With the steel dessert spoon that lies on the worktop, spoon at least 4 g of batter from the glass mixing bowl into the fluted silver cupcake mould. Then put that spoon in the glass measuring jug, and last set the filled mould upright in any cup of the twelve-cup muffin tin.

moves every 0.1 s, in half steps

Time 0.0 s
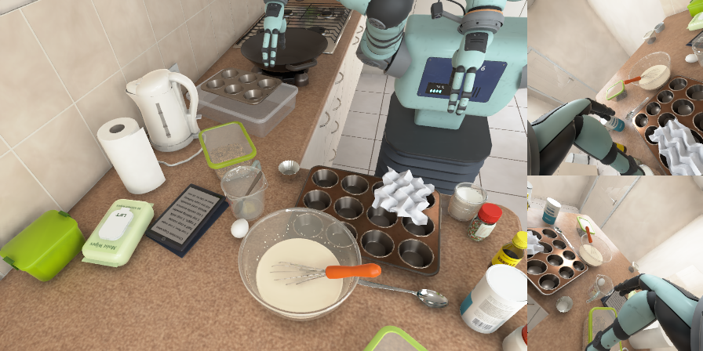C543 R501586452500600500466500406081t513490603i518589604m503590605e559554429 L587588393500600500534500594081t513510603i518411604m503410605e668546397

R504496502 L504498502
R495490489504500510500t500506501i500494501m500494500
R481480466511500529500t500511501i500489501m500488500
R470474446516500546500t500511501i500488501m500488500e514574448 L503496500
R463470433519498554500t500512500i500489500m500488500
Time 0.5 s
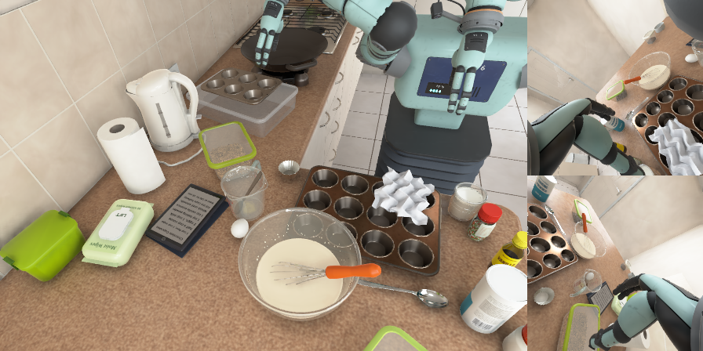C543 R494582443476597509466500406065t513500605i518577606m503578605e561563422 L587588393500600500534500594081t513510603i518411604m503410605e668546397

R456466425521498560500t500511500i500489500m500488500
R450464418524500566500t500511500i500490500m500489500
R445462414525500573500t500506500i500497500m500498500
R441464410526498577500t501516498i500491499m500495499e421666504
R439464407528496578500t500502500i500498500m500498500e414650529
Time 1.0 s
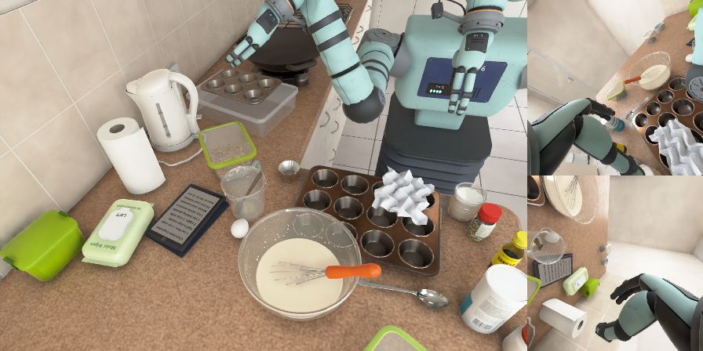C543 R478571420424557529465502406037t513516604i518565605m503567605e549602414 L587589393500600500534500594081t513510603i518411604m503410605e668546397

R436464404529496580500t500509499i500492499m500494499e415628548
R436464404528496581500t500495500i500502500m500499500e429600554
R436464407528496581500t500496500 L503498503
R437464411526496580500
R437464414525494576500
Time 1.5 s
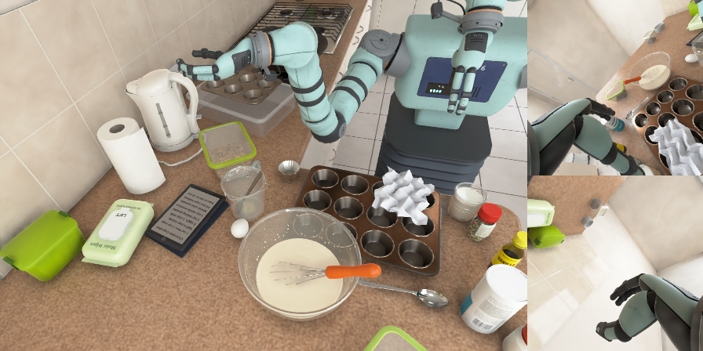C543 R459560394407484534465503406039t513513604i518565605m503565605e532625426 L587589393500600500534500594081t513510603i518411604m503410605e668546397

R440466419524496571500
R444468429522496567500
R450468439521496560500
R459472451517498550500
R474478467513498534500
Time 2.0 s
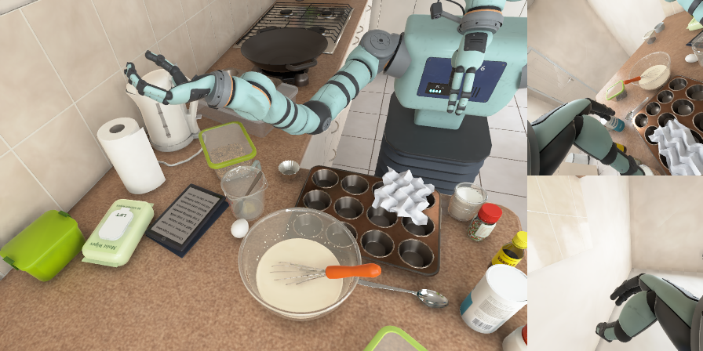C543 R445552376429435525466502406040t513513604i518566605m503565605e523622432 L587589393500600500534500594081t513510603i518411604m503410605e668546397

R492488486
hold
R504492504501498501500
hold
hold
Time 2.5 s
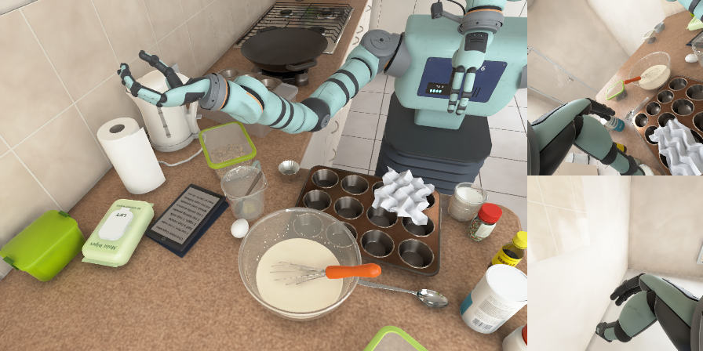C543 R444551374431431522467503406040t513513604i518566605m503565605e522620432 L587588393500600500534500594081t513510603i518411604m503410605e668546397

hold
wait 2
R508492506
R510490507
hold
hold
